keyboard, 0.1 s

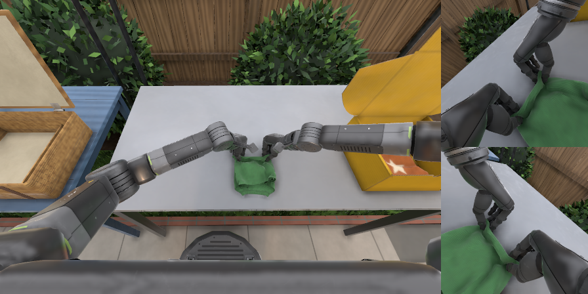R 186 611 376, -12 98 -16, -45 8 89, 3, tips 16 33 125, 22 50 126, 3 51 126, -13 47 122, -28 49 109. L 80 611 375, 11 98 -16, -48 -9 -87, 3, tips 15 -33 125, 22 -51 126, 4 -51 126, -13 -47 121, -28 -49 109. Base. Head 0 54. Camera 631, 0 82 57, 100 0 0

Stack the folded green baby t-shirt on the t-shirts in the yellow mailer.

R> d1 r8 s1 x3 thumb -1 2 0 L> r7 s2 x3
